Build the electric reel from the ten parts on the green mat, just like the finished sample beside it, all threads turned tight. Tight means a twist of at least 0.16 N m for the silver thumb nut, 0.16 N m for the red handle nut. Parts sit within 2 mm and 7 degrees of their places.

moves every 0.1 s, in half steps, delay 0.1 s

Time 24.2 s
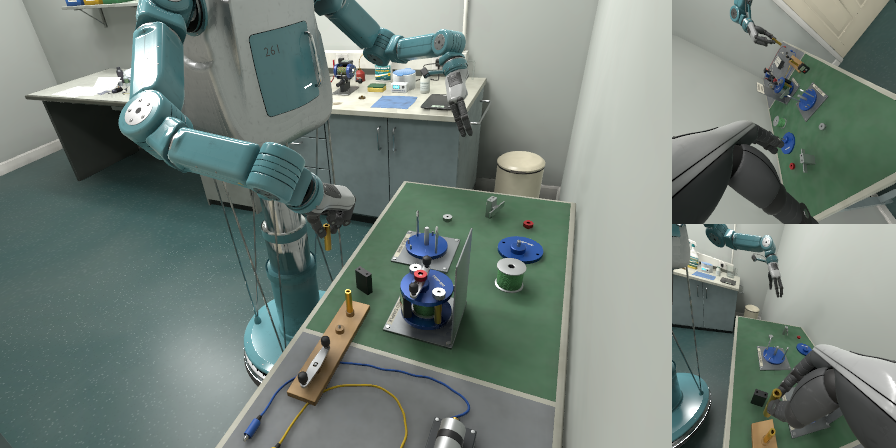C533 R485613425485594529589500545002t516534624i516556626m507545563e416561438 L578613543533594492523500597096t515512623i521394624m504394625e530575627

B508527489
B506518492
B503510495
hold
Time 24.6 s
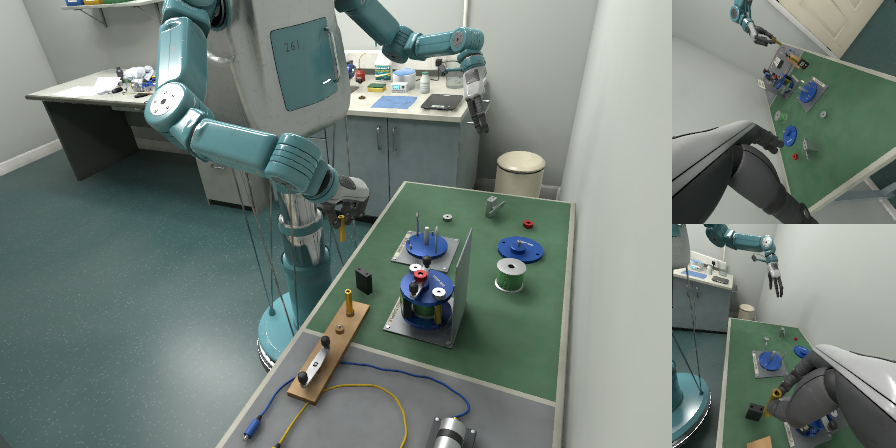C533 R491613431486594530591500542002t516534624i516556626m507545563e422561446 L588613545533594491526500596096t515512623i521394624m504394625e543575631

hold
Ri502488496
hold
hold
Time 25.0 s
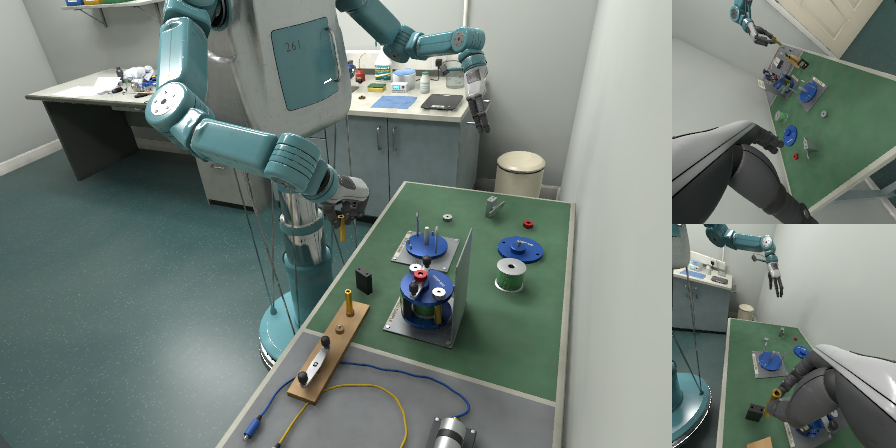C533 R491613431486594530591500541001t516534624i516556626m507545563e422561447 L588613545533594491527500596096t515512623i521394624m504394625e544575631

R509502511500512500500
R518502522500524500500
R525502531500532500500t501509497i502489495
R530502538500536500500
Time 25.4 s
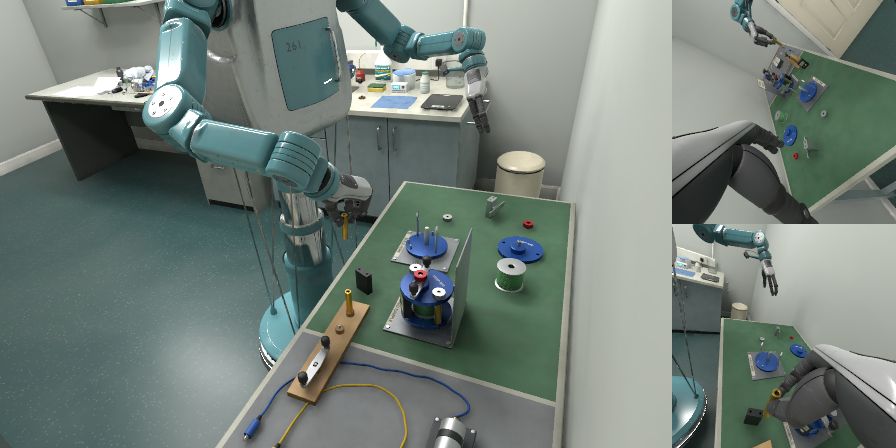C533 R493613433489594531594500533001t516534624i516555626m507545563e420563448 L588613545533594491527500596096t515512623i521394624m504394625e544575631

R532504540500538500500
R532504538500538498500t501512496
R532504538500538498500
R532504538500540500500
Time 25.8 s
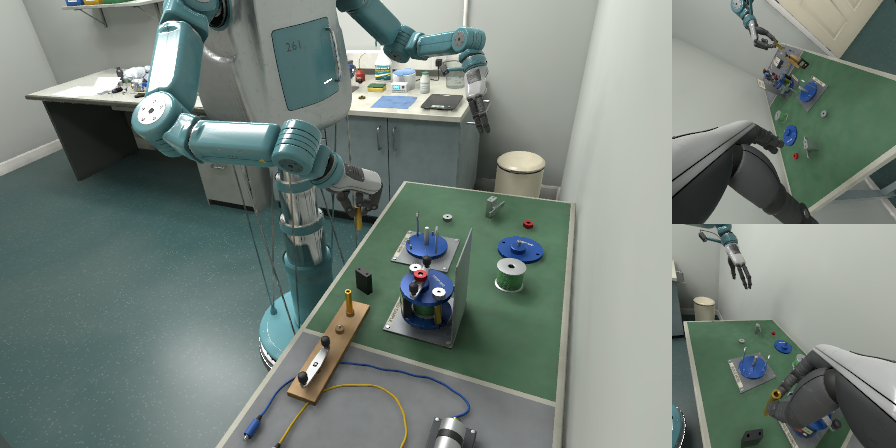C533 R500614441497594533600500507002t516533624i516555625m507545563e413566450 L588613545533594491527500596096t515512623i521394624m504394625e544575631

R532504540500540500500
R531504542500538500500
R532504540502538500500
R532504540502540500500
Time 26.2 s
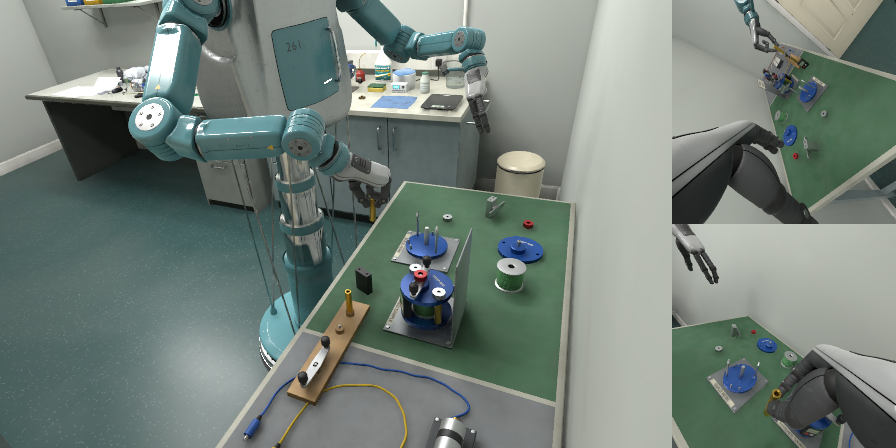C533 R507615450507595532598500479002t516533624i516555625m507545563e410569453 L588613545533594491527500596096t515512623i521394624m504394625e544575631

R532504540500540498500
R532502540500540500500
R532504540500540500500
R532504538500538500500
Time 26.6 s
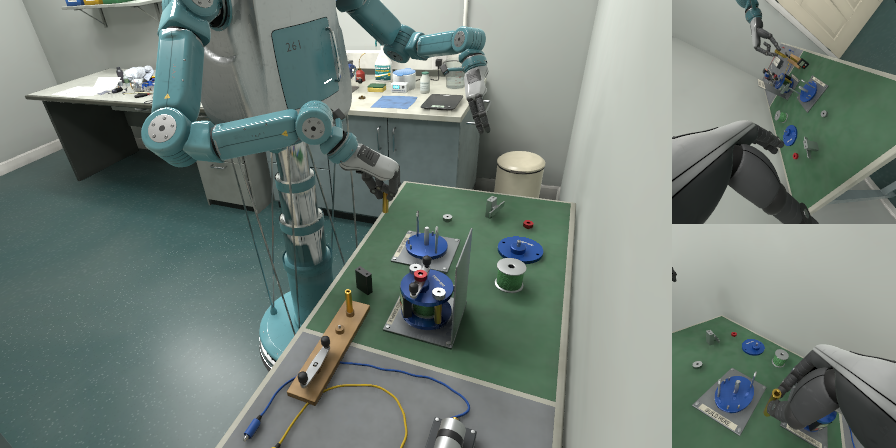C533 R514616458516594529588500452002t516533624i516555625m507545563e412576459 L588613545533594491527500596096t515512623i521394624m504394625e544575631

R532506538500538500500
R532506540500540500500
R532506540498540500500
R532506540498538500500
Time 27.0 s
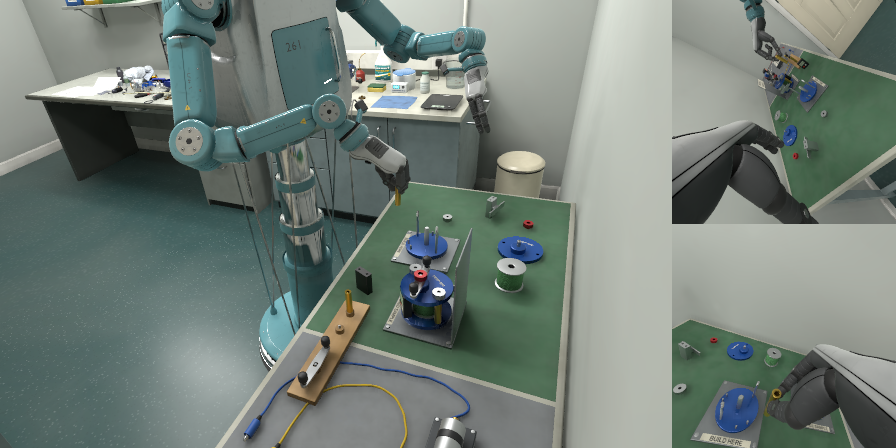C533 R521617466523594524570501429002t516533624i516555625m507545563e420585469 L588613545533594491527500596096t515512623i521394624m504394625e544575631

R532510540500538500500
R532512540500538500500
R530516540500538500500t500511497
R528520537498538500500
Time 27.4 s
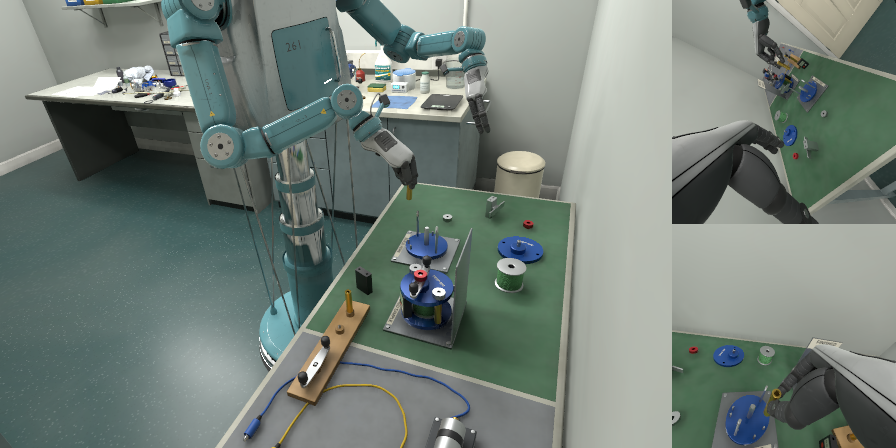C533 R528619475529594517548501412002t516533624i516555625m507545563e431591482 L588613545533594491527500596096t515512623i521394624m504394625e544575631

R525528531498538500500e546506554
R520534522500536500500
R511530511500524500500
R502524504500512500500
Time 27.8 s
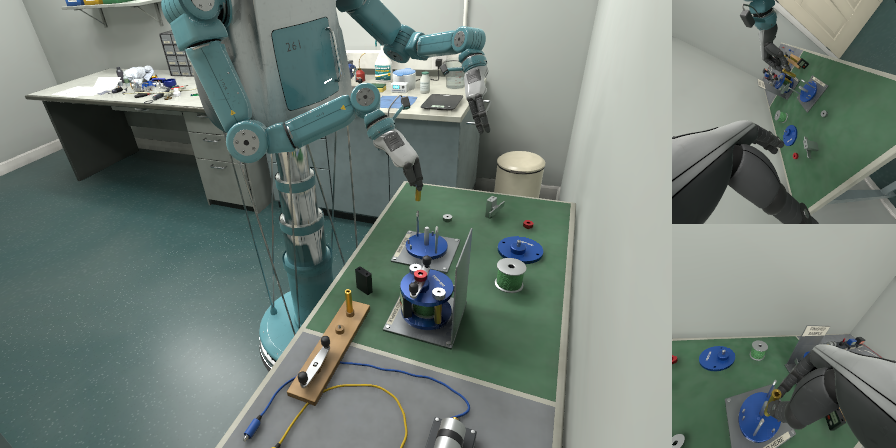C533 R534624481533594508521500402002t516533624i516555625m507545563e440593494 L588613545533594491527500596096t515512623i521394624m504394625e544575631

R498516500500506500500
R500510500
hold
hold
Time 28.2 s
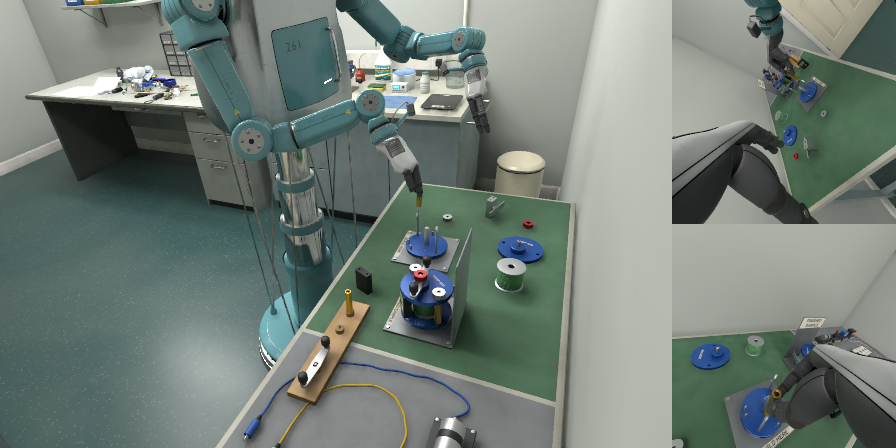C533 R534628481533594506515501401002t516533624i516555625m507545563e442593497 L588613545533594491527500596096t515512623i521394624m504394625e544575631

hold
R498502498
R496506498500500498500
R494510497500500496500
R494512497501500494500
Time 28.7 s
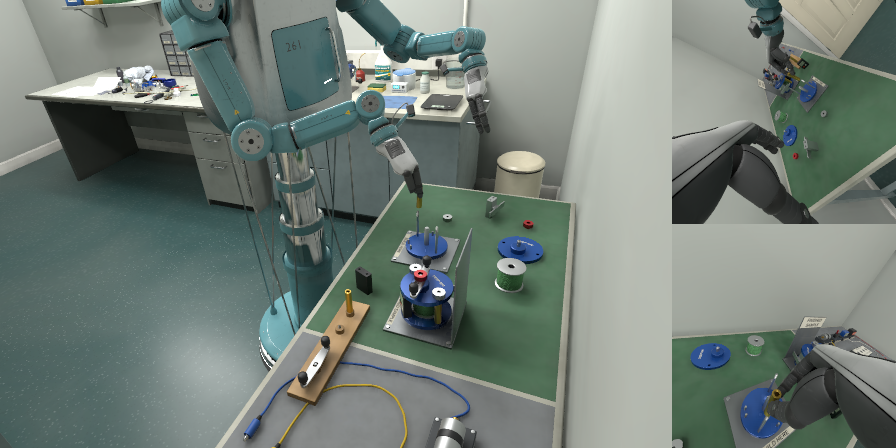C533 R534629481534594506515500401002t516533624i516555625m507545563e441594497 L588613545533594491527500596096t515512623i521394624m504394625e544575631

R496510498
R498508498
R500506498
R500506500
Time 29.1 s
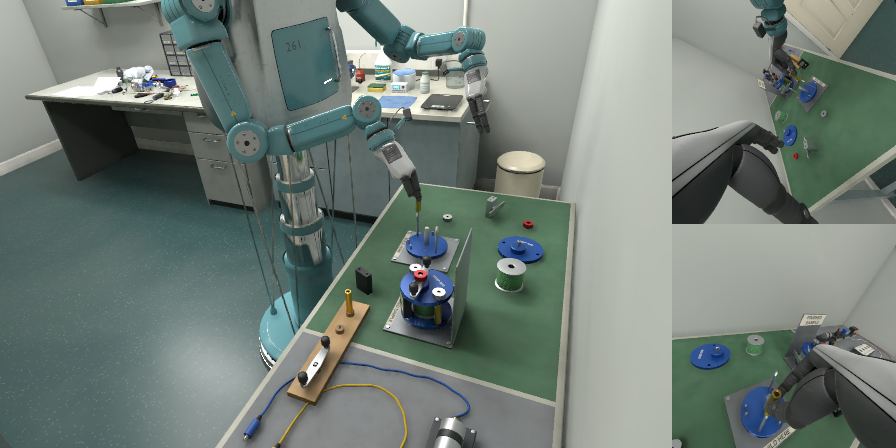C533 R533631481536593506515500401002t516533624i516555625m507545563e439594497 L588613545533594491527500596096t515512623i521394624m504394625e544575631

R498506500
R500506500
R500506500
R500506500
